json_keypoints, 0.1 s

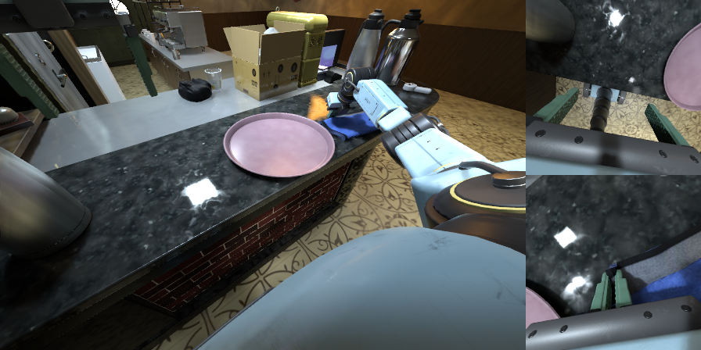R 518 -715 1025, 45 -25 -86, -49 -87 0, 8. L 422 -11 1298, 0 0 -100, 0 -100 0, 110. Camera 88 -47 1397, 58 -40 -71, -57 -82 0
{"right": {"points": [464.1, -684.8, 1127.7, 524.6, -702.9, 1024.8, 510.9, -727.2, 1024.7]}, "left": {"points": [422.0, -11.0, 1418.2, 422.1, -76.0, 1298.2, 422.0, 54.0, 1298.2]}}

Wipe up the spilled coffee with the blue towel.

{"right": {"points": [461.5, -683.3, 1154.7, 521.7, -702.0, 1051.8, 508.8, -724.7, 1051.7]}, "left": {"points": [421.6, -10.7, 1418.4, 421.7, -75.8, 1298.4, 421.6, 54.2, 1298.3]}}
